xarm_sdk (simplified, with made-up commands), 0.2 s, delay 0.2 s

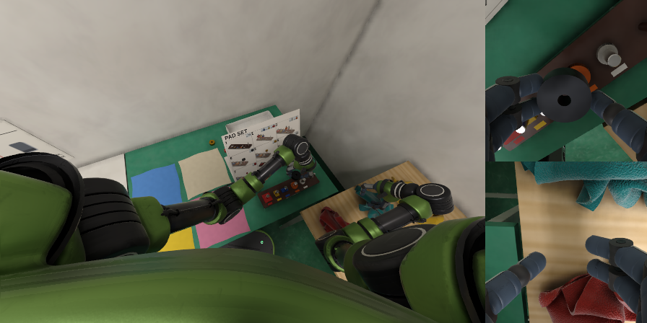R 372 -531 927, 0 0 -100, -78 -62 0, 34, tips 0 -26 145, 12 25 146, -12 25 146. L 448 -213 923, 0 0 -100, -23 -97 0, 37, tips 0 27 145, 12 -28 147, -12 -27 146. Base. Head 8 62. Camera 97 6 1660, 46 7 -88, 14 -99 0
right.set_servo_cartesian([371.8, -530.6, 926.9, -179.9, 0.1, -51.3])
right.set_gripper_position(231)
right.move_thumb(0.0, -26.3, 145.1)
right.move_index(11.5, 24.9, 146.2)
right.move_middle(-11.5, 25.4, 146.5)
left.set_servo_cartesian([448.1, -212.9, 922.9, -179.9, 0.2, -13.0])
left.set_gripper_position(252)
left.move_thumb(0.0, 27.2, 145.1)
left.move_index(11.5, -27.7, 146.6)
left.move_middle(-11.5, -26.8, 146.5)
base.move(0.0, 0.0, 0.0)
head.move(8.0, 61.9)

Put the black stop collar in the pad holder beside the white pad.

right.set_servo_cartesian([371.7, -530.4, 927.1, -179.9, 0.1, -51.3])
right.set_gripper_position(233)
right.move_thumb(0.0, -26.3, 145.0)
right.move_index(11.5, 25.8, 146.5)
right.move_middle(-11.5, 25.4, 146.2)
left.set_servo_cartesian([473.2, -284.7, 926.1, -180.3, 0.0, -22.4])
left.set_gripper_position(153)
left.move_thumb(0.0, 13.1, 141.1)
left.move_index(11.5, -15.4, 143.7)
left.move_middle(-11.5, -15.4, 143.5)
base.move(-0.2, 0.0, 0.0)
